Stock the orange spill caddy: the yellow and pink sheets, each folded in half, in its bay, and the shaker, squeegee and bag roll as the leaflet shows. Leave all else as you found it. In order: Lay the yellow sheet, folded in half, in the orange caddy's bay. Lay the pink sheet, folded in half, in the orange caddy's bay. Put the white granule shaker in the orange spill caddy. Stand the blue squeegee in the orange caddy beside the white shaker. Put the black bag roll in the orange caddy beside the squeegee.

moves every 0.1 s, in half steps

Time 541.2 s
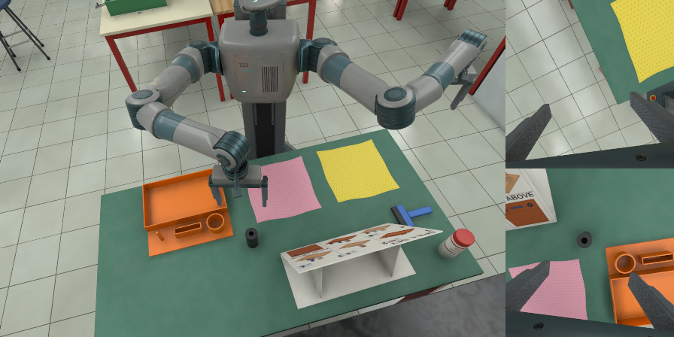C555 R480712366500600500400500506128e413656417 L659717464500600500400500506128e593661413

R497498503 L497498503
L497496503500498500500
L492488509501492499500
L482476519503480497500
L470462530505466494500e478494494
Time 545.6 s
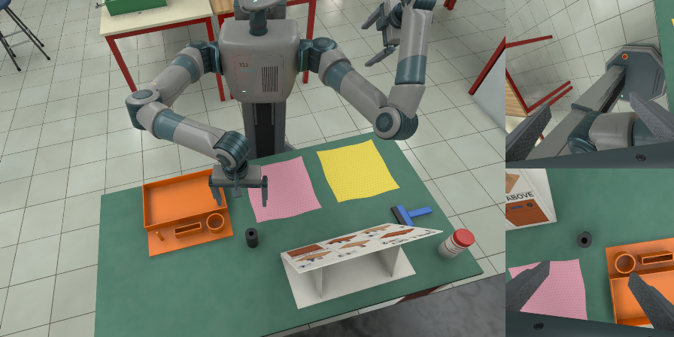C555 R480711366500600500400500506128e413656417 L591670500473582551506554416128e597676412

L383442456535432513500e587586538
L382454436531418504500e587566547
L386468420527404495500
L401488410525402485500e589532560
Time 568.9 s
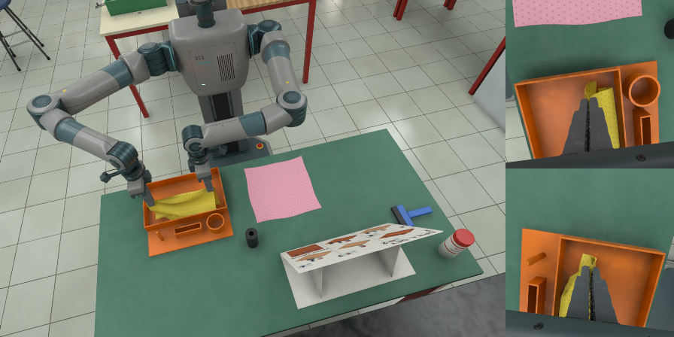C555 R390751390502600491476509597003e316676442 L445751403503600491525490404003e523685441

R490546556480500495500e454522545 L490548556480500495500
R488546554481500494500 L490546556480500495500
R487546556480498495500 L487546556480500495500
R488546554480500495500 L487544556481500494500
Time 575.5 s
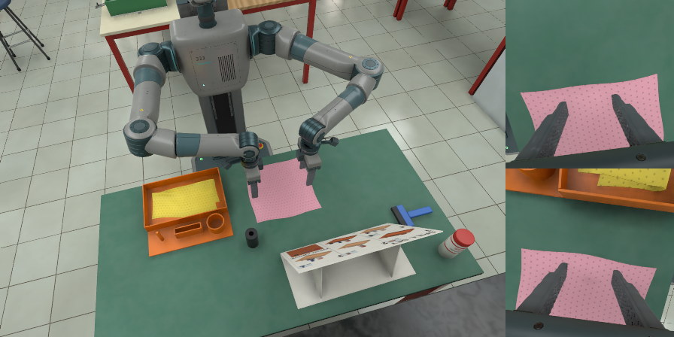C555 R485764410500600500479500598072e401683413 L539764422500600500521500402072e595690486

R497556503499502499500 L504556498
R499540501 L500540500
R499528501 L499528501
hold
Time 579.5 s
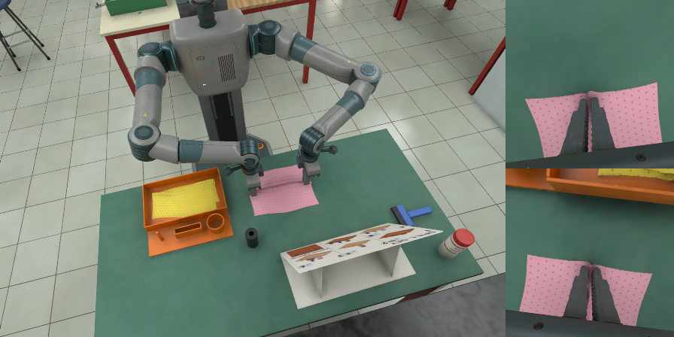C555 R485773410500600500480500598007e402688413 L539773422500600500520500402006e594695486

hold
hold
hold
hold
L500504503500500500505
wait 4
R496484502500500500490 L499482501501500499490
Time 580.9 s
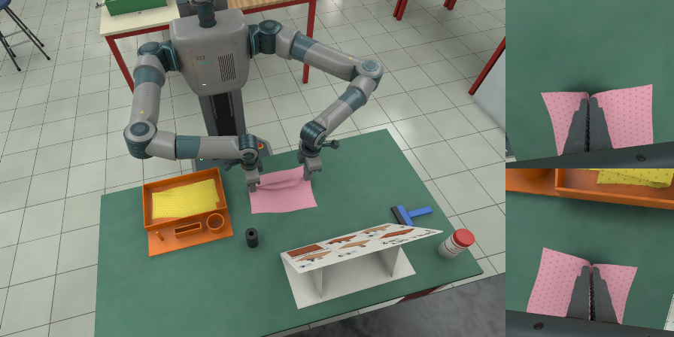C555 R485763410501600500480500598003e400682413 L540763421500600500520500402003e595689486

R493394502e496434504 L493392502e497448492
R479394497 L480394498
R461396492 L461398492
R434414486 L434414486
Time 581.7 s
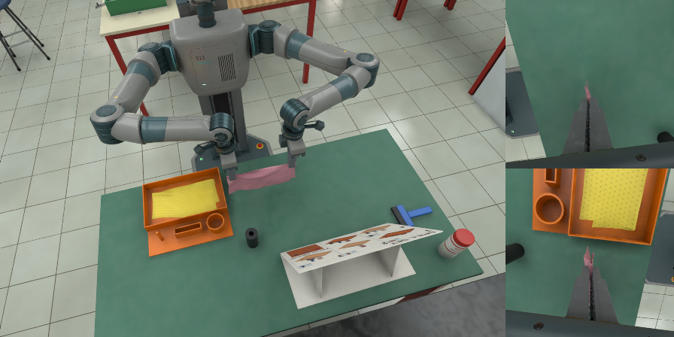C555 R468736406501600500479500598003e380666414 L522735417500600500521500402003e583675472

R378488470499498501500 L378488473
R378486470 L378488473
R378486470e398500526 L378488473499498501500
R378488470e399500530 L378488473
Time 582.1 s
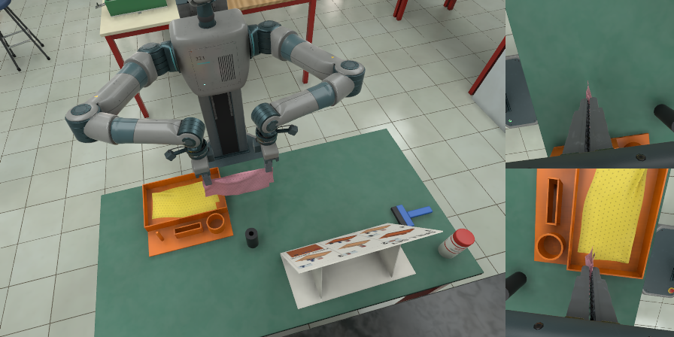C555 R444733399500600499479501598003e360667418 L498733411501600501521501402003e567672459

R378488470e405504533 L378488473
R380488472501498501500e407506537 L378488473
R381486470 L380488472
R381486470 L380486472499498501500
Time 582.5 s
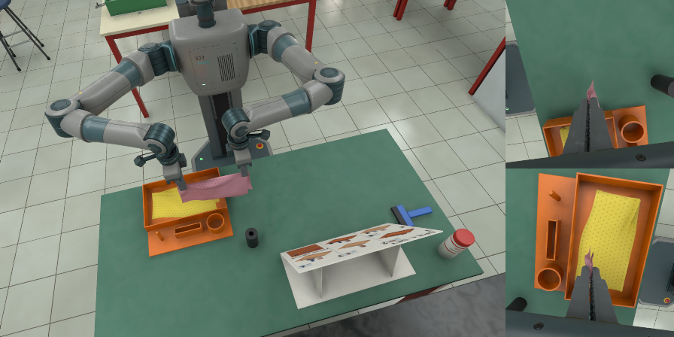C555 R422731393501600500478500598003e343667425 L476731406500600501522501402003e549670449

R381488470 L381486473
R383488472499498501500 L381488473497498500500
R387488473 L386488474
R403488476 L404490478
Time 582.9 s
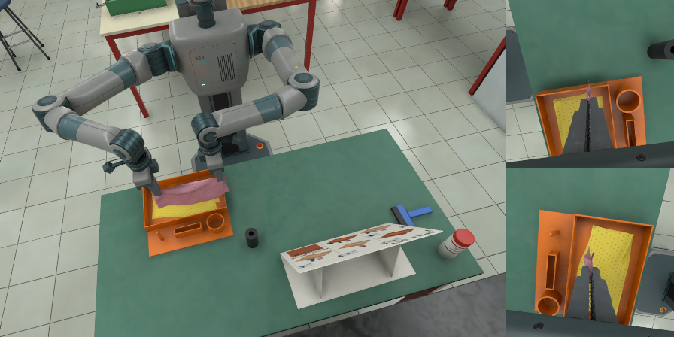C555 R401729388501600500477500597003e329669433 L455729400501600501523501403003e528669443

R427490482e466500526 L427490485
R457492491 L460494491
hold
L499498501
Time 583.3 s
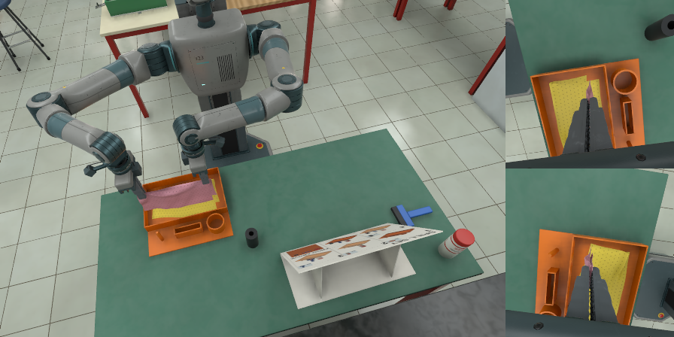C555 R391728385500600500477500597003e323669437 L445728398500600500523500403003e518668441

hold
hold
hold
hold
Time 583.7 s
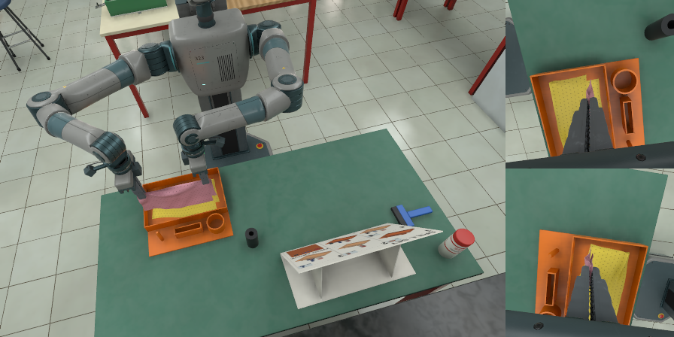C555 R391728385500600500477500597003e323669437 L445728398500600500523500403003e518668441

R504498504 L504498504
hold
R504498504 L504498504
hold
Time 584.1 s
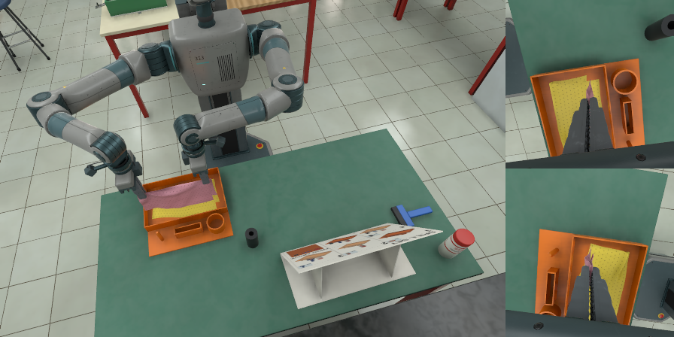C555 R391728385500600500477500597003e324669437 L445728398500600500523500403003e518668441

hold
R504512493 L504514493
R508530480 L509530481
R511552470 L511552470
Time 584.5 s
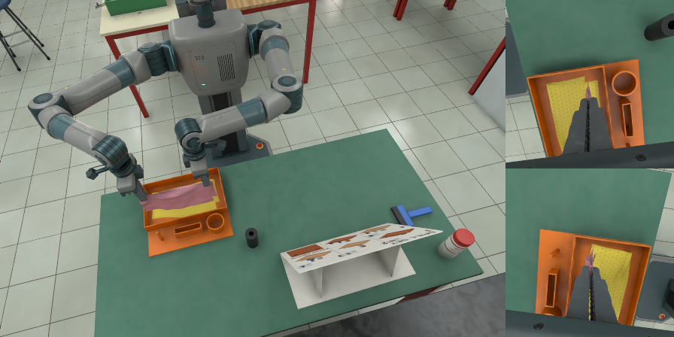C555 R392732383500600500477500597003e324670436 L446732396500600500523500403003e518670441

R511564467 L513564468
R506568484497498500500 L506570487
R499564507494498497500 L500564508496500499500
R494556530489500498500 L494556530489500498500
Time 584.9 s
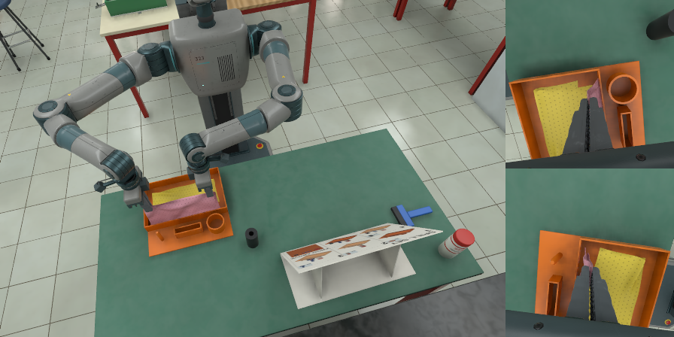C555 R393743380500600499476501597003e326675434 L447743393500600500523500403003e518676440

R491548543484500496500 L494546543484500496500
R491542549483500495500 L491544549484500496500
R492540550483500495500 L490542550484500496500
R491540549483500495500 L490542550483500495500
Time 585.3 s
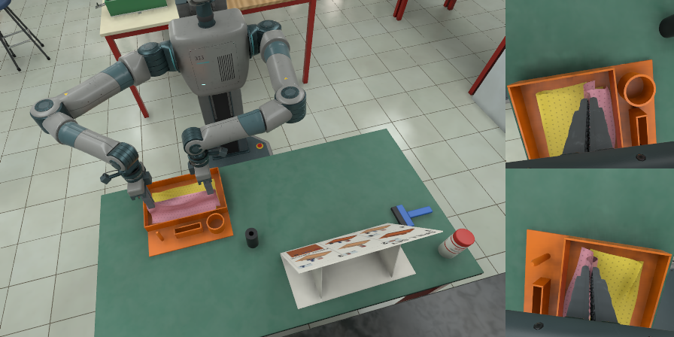C555 R390752389503599488477512597003e317680440 L445752402503599489523488403003e521679441

R491542549483500495500e458516540 L490542550481500497500
R490542550483500495500e455520543 L492542550481500497500
R491540551481500494500e457522544 L491540551481500497500
R491540551480500495500 L491540551483500495500
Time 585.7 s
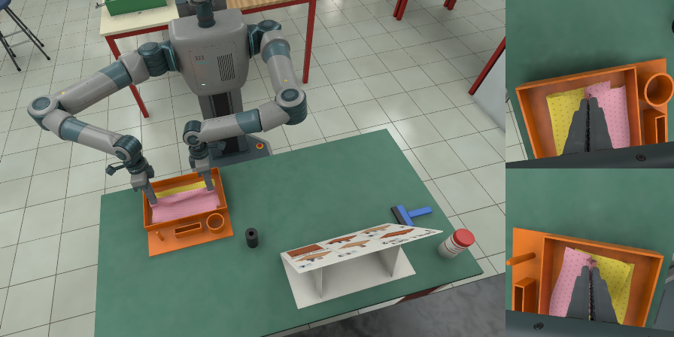C555 R389760397506597477478524595003e310683448 L443760410506597477523476406003e522682441

R490542550481500497500 L490542550483500495500
R491540546484500496500 L491538546484500496500
R492532539487500496500 L493532540486500498500
R494520527491500498500 L496520526
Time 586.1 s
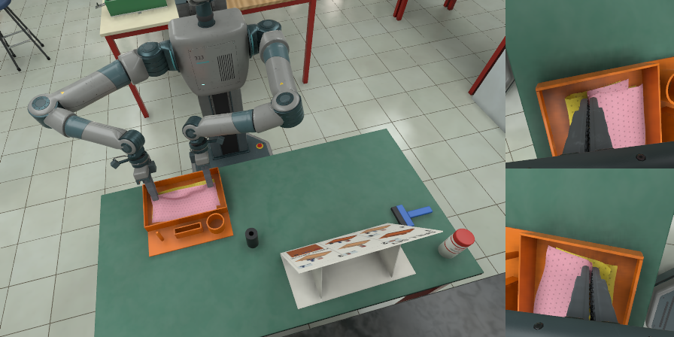C555 R387767404508594468478533592003e304688455 L441767418508594468522467408003e519685440

L498510514496500499500
hold
hold
hold
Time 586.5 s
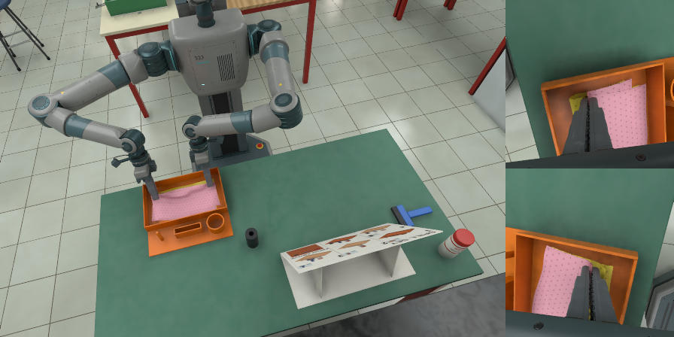C555 R386768405508594467478534592003e303688456 L441768419508594467522466408003e518685440

R503496503500500500523 L501496501500500500524
hold
hold
R501498501
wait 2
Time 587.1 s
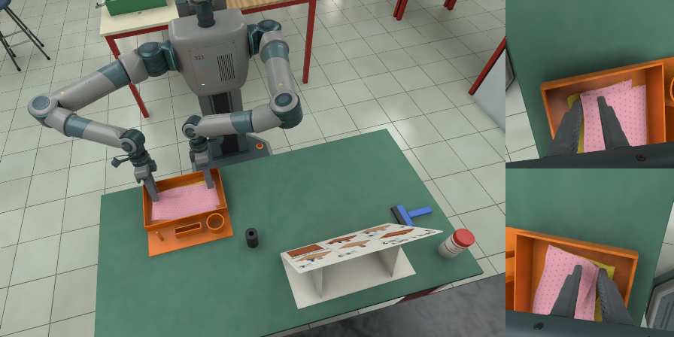C555 R386768405508594467478534592026e303688456 L441767418508594467522466408027e518685440

R500496503 L502496504
R499482510 L499478510
R498462514 L498456517
R498436520 L497426521
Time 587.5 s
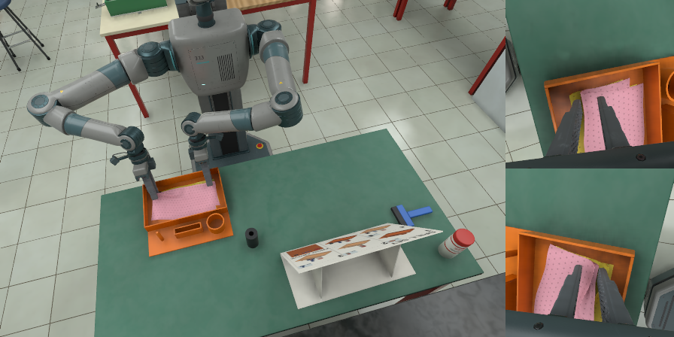C555 R386765406508594467478534592026e302688457 L440764420508594467522466408027e518683440

R497418521 L502406521
R495402517 L526402516500502497500
R493394510504500501500 L559410510501506493500
R485396502517500505500e504458496 L595436505502510489500
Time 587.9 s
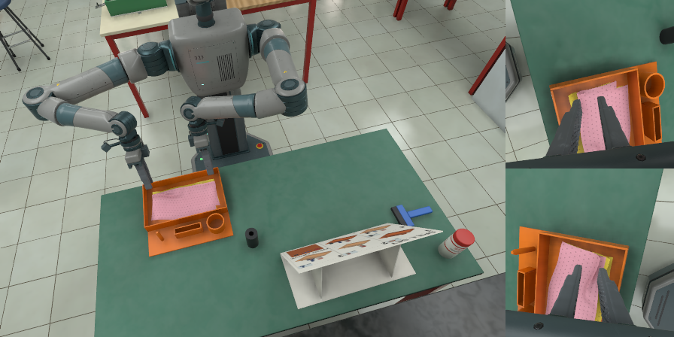C555 R385749409508594467479534592026e300683460 L444748422509594467520466408027e522673441

R474402498530500509500e512452484 L622460503502512486500
R466406496537500510500 L636478502502512486500
R464410497540500509500 L637482503504514484500
R467422500536500508500 L638482506504514484500
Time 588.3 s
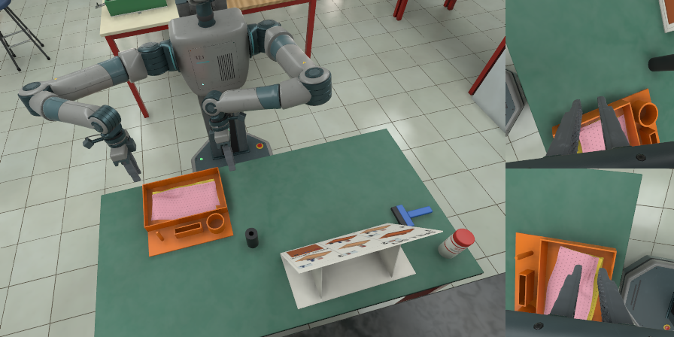C555 R379731408503599489477511597026e303675457 L469742422515593467508466406027e541667447

R475438501529500507500 L638482506502514483500e606474550
R485462502 L639482505502514483500
L639482505502514483500
L639480505504514484500
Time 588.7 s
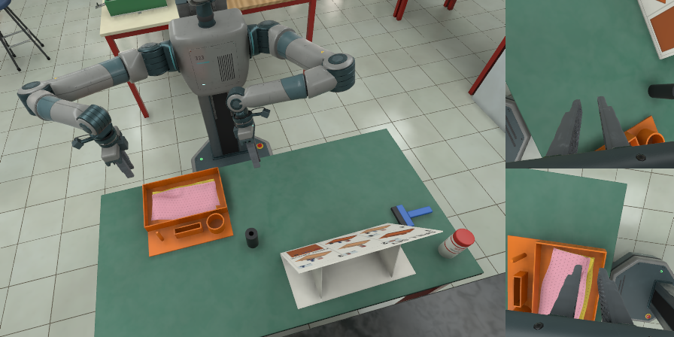C555 R376725408501600499477501597026e305672455 L491740423520592466498466406027e560663457

L639482505504512484500
L639482502502512483500e596490576
L637482503502514483500e589490581
L637482503502514483500e585490585
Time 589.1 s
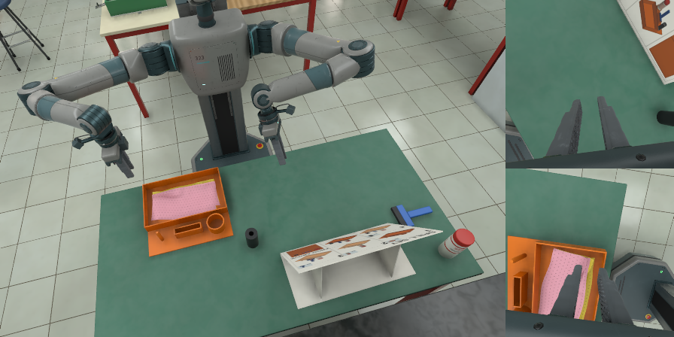C555 R376725408501600499477501597026e305672454 L518736423527590466485469406027e578661470

L637482503502514483500
L639482505502514483500
L639482505501514484500
L639482505501514484500
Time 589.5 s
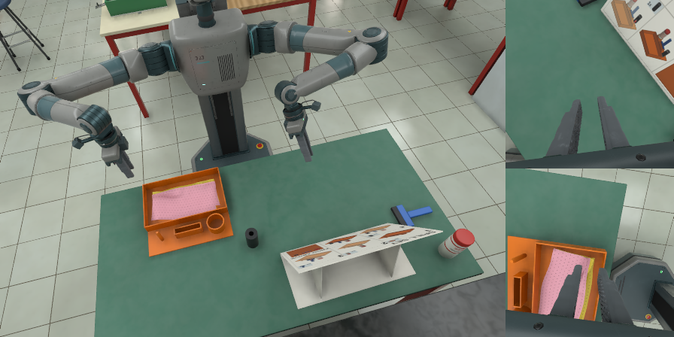C555 R376725408501600499477501597026e305672454 L543734423532588464474472408027e593661487

L637482503501512484500e560510595
L639480502502512483500e551508592
L637480503502514483500e544508591
L637482503502514483500
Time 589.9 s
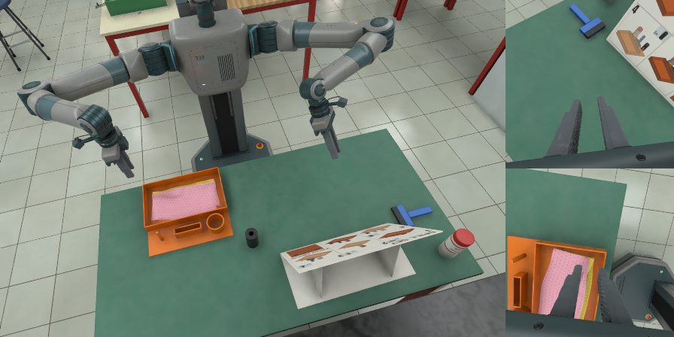C555 R376725408501600499477501597026e305672454 L567731424537585462463476410027e603663505

L637480503502514483500
L637482503502514483500
L637480503501514484500
L636480502501514484500
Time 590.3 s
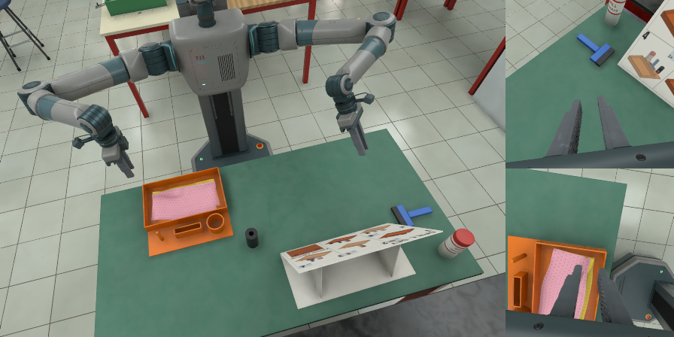C555 R376725408501600499477501597026e305672454 L589728424541582461454481413027e609667521

L636480502501514484500e516514566
L636480502502514483500
L636480502502514483500
R499498501 L635480504502514483500
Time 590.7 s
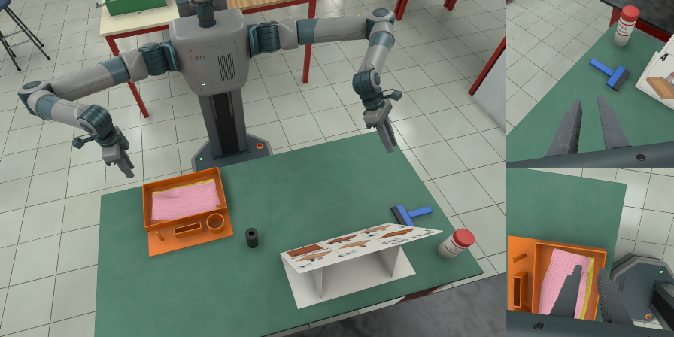C555 R376725408501600499477501597026e305672454 L616724424545579458444488418027e612670533

L635480504501514484500
L635480504499514483500
L635480501499514483500
L635480501502514483500
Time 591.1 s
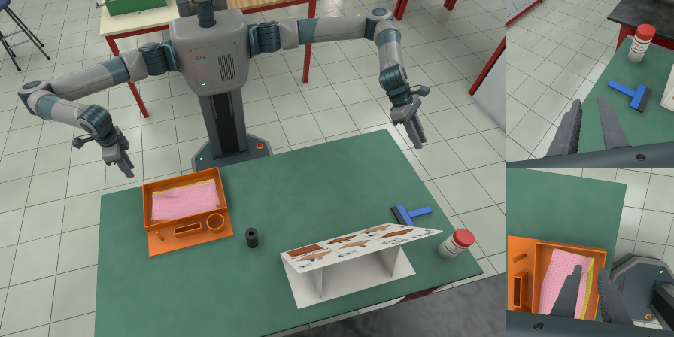C555 R376725408501600499477501597026e305672454 L641721424548575454436494423027e613674540

L629480501502512483500e500500508
L609482502501510484500
L582484502499508489500
L547490502
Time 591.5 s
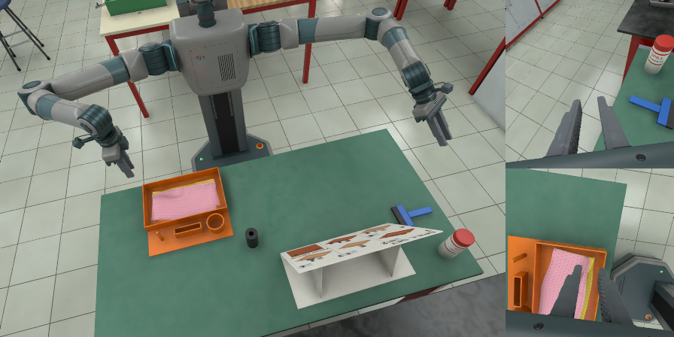C555 R376725408501600499477501597026e305672454 L659719424551571452431500427027e613674541

hold
hold
hold
hold
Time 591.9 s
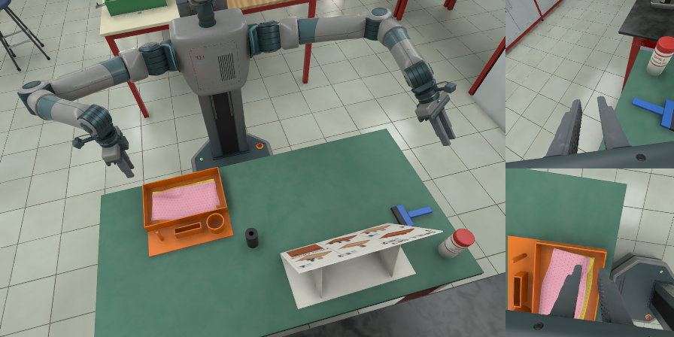C555 R376725408501600499477501597026e305672454 L661719424551571451431500428027e613674541

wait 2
R497500500 L496498499
hold
L494496500
hold
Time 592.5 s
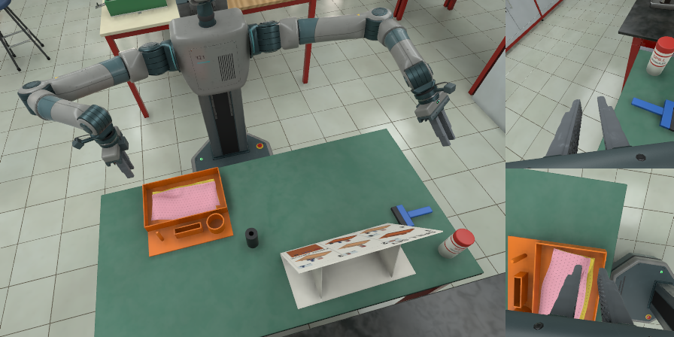C555 R376725408501600499477501597026e305672454 L660719424551571451431500428027e613674541

hold
hold
L499498501 B500501499
B503508490
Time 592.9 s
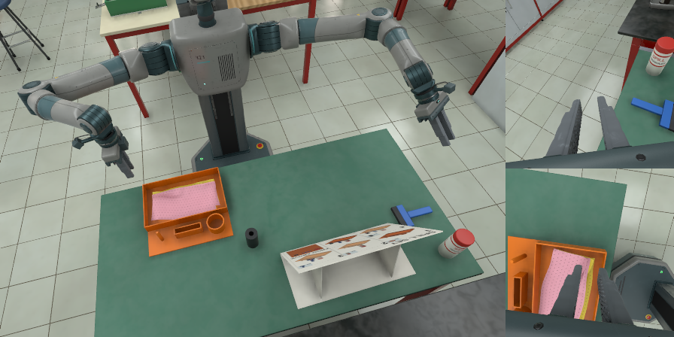C555 R376725408501600499477501597026e305672455 L660719423551571451431500428027e613674541

B508520475
B514534459
B519545446
B522551439
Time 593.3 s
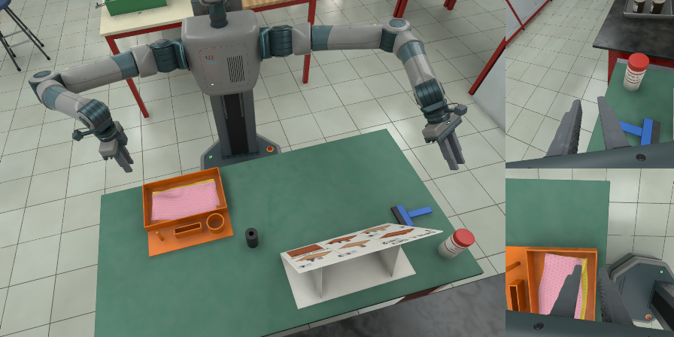C555 R374725415501600499491501600026e310672468 L658719392544571445422500438027e625674519

B523552437
B521548441
B517540450
B512529465
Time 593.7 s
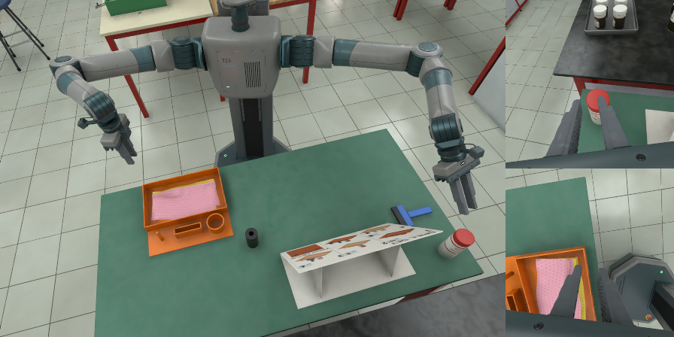C555 R374725424500600499507501600026e319672488 L651720355534571439413500451027e639674484

B506515482
hold
hold
hold
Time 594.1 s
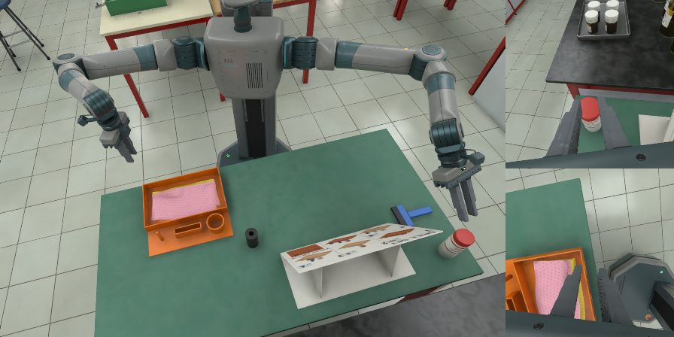C555 R373725425500600499509501600026e321672492 L648718351533571438412500453027e641674477

hold
hold
hold
hold
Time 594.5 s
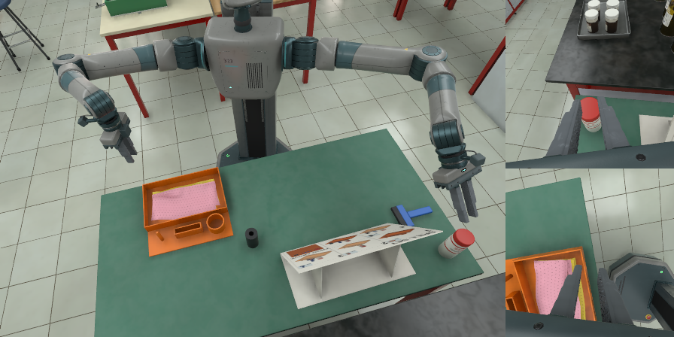C555 R374725425500600499509501600026e321672491 L649719351533571438412500453027e641674477

hold
hold
hold
L499498501500500500540
L499498501500500500540
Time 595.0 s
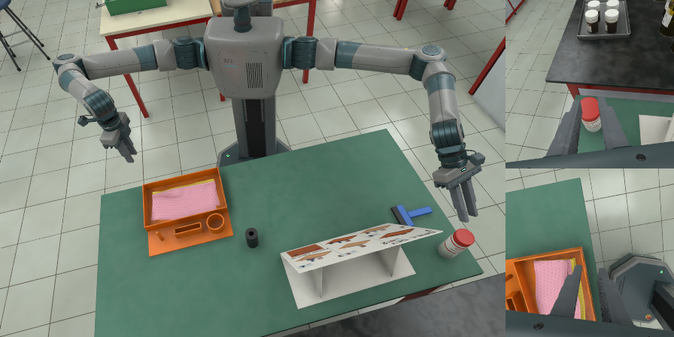C555 R374725425500600499509501600026e321672491 L649719351533571438412500453027e641674477

L500498503500500500540
L500496503500500500526
hold
hold
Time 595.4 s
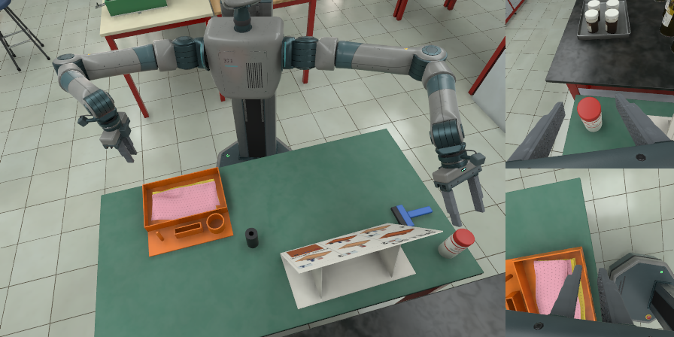C555 R374725425500600499509501600026e321672491 L649719351533571438412500453083e641674477

L499498501
L500512503
L502530504
L506560505
L507586504
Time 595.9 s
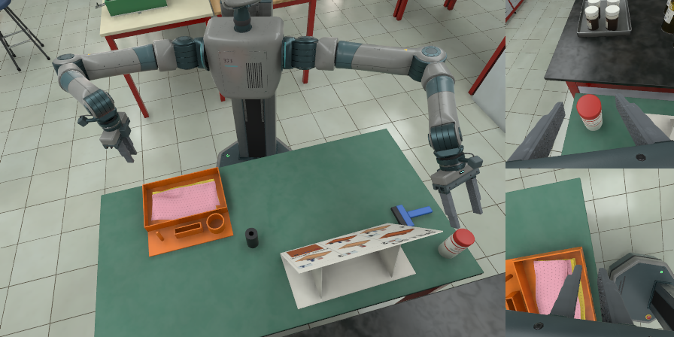C555 R374725425500600499509501600026e321672491 L649724351533571438412500453083e641676477

L513602498500498500500
L515602487
L519590474
L522582464
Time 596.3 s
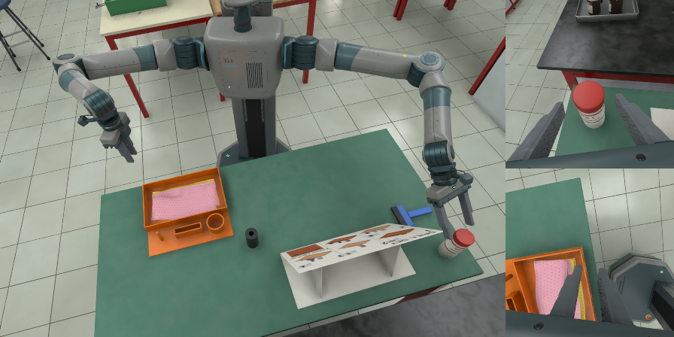C555 R374725425500600499509501600026e321672491 L652742349534571438412500452083e640680474

L521568462e475506447
L520556467
L516540471
L513530477
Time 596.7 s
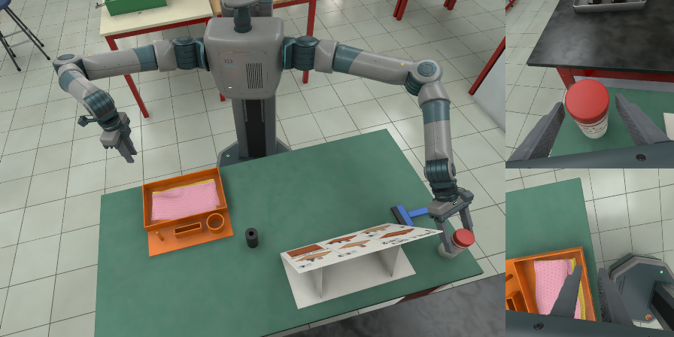C555 R374725425500600499509501600026e321672491 L656753342534571438412500452083e636681466

L508520485
hold
L500500500499500499500
L500498503
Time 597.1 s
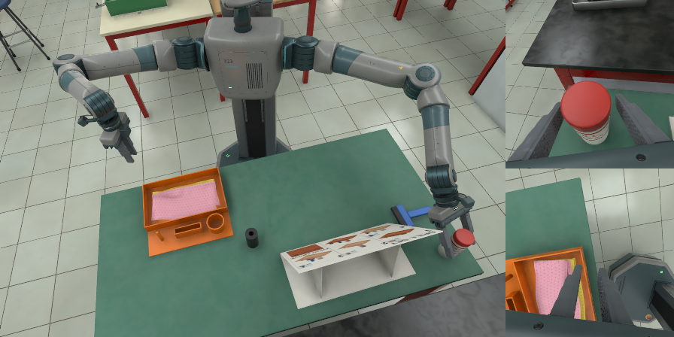C555 R374725425500600499509501600026e321672491 L657756340534571438412500452083e635682463

hold
L500498503500500500460
L499496501500500500460
L499496501500500500460
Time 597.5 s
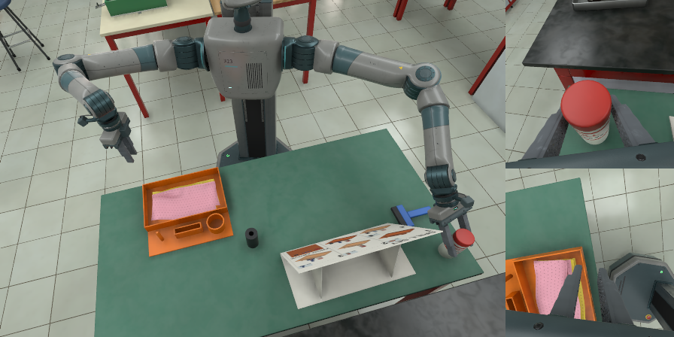C555 R374725425500600499509501600026e321672491 L657756340534571438412500452054e635682463

L499496501500500500490
L499496501500500500490
L499496501500500500490
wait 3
L500480503
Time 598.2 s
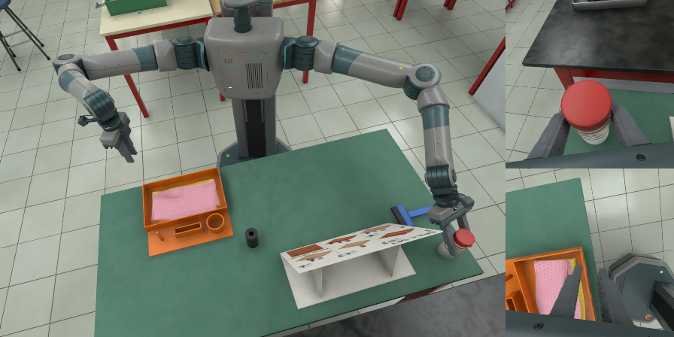C555 R374725425500600499509501600026e321672491 L657756340534571438412500452054e635682463

L499460504
L495426506
L491396510
L467394530500504500500
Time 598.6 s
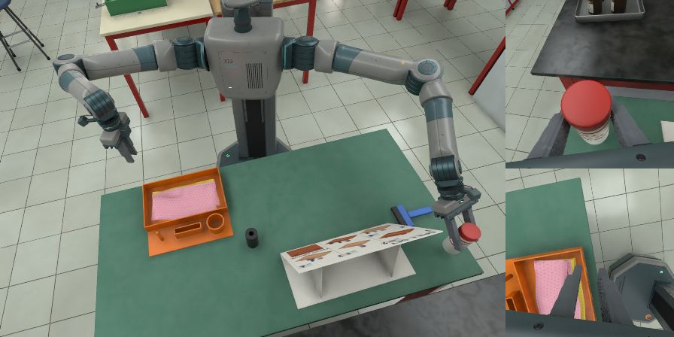C555 R374725425500600499509501600026e321672491 L657746341534571438412500452054e636679466

L440412554499506501500
L419436575500508500500
L408448584500508500500
L399456584500510500500
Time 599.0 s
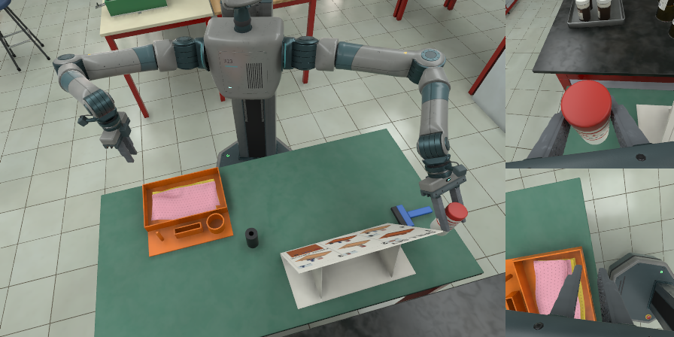C555 R374725425500600499509501600026e321672491 L642732353531571436410500456054e641678477

L392460577500510500500
L383466566500510500500e508496527
L376470552500510500500e500488503
L369478537501510501500e492482479
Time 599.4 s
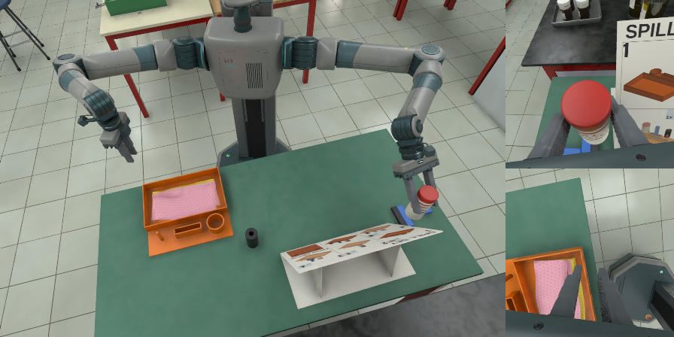C555 R374725425500600499509501600026e321672491 L625727363528570434408500461054e643678484

L364484525501510501500e484478458
L360490514501510501500e476474440
L360494505500510500500e468470428
L360496502500510500500e462468420
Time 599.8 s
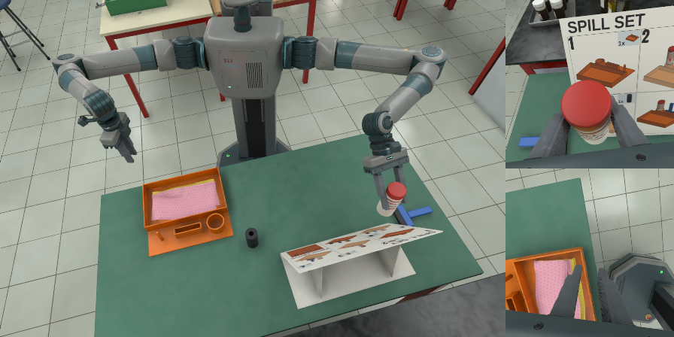C555 R374725425500600499509501600026e321672491 L601725366524571433406500466054e640674476

L361496501500510500500e455466416
L361494501501510501500e449466413
L361494501501510501500e443468411
L361494501500510500500e435466408
